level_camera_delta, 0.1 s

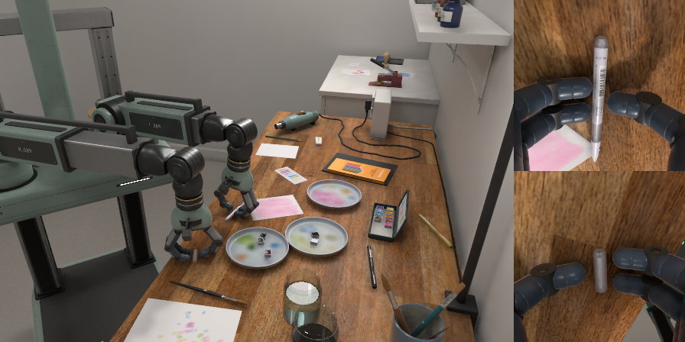R -150 635 766, 0 100 0, -100 0 -7, 21, tips 0 -20 130, 12 18 131, -12 18 131. L -67 636 954, -11 99 6, -86 -13 49, 12, tips 0 15 130, 12 -14 131, -12 -14 131. Camera 639, 0 47 88, 100 1 0

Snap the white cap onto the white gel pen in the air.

R500500500500500500501t500500500i500500500m500500500 L500500500500500500493t500497500i500505500m500505500
